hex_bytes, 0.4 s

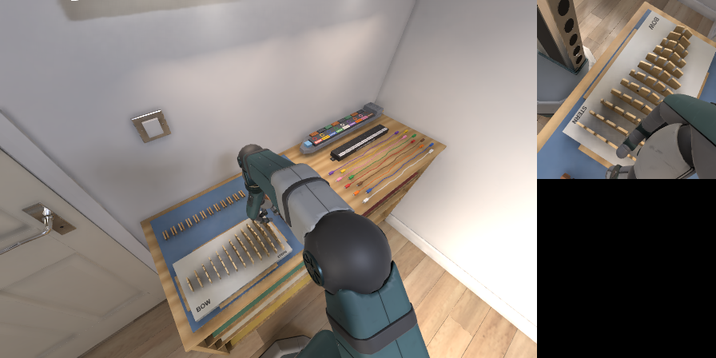R 13 604 367, 60 79 13, -66 58 -47, 4, tips 15 33 124, 16 60 126, 6 44 74. Base. Head 52 49. Camera 1562, 0 75 66, 100 0 0

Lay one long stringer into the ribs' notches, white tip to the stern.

800800800800800800F41800800800800800800800800800D5384495C800800
